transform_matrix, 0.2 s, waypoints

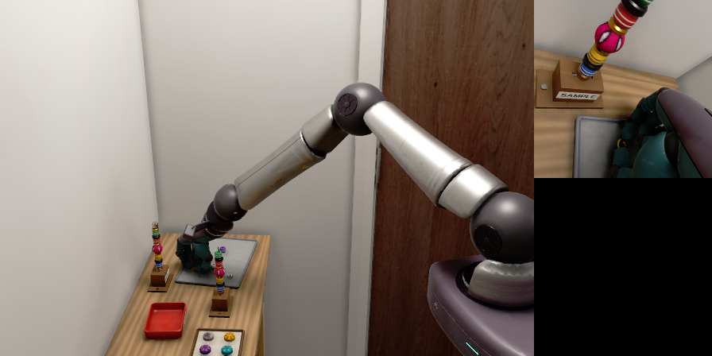R 493 -532 1, 0 0 -100, 58 -82 0, 3, tips 17 33 106, 18 58 107, 6 43 71, -10 40 63, -21 39 57. Base. Camera 655 788 829, -23 -88 -41, -97 26 -2
matrix: 0.816 0.579 0.003 0.493 0.579 -0.816 0.001 -0.532 0.003 0.001 -1.000 0.001; gripper: 0.003; thumb: 0.017 0.033 0.106; index: 0.018 0.058 0.107; middle: 0.006 0.043 0.071; ring: -0.010 0.040 0.063; little: -0.021 0.039 0.057
base: 0.000 0.000 0.000

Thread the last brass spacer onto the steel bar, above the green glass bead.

matrix: 0.811 0.586 0.002 0.491 0.586 -0.811 0.002 -0.524 0.003 0.000 -1.000 0.023; gripper: 0.000; thumb: 0.017 0.034 0.105; index: 0.018 0.055 0.106; middle: 0.006 0.043 0.069; ring: -0.010 0.040 0.062; little: -0.021 0.039 0.056
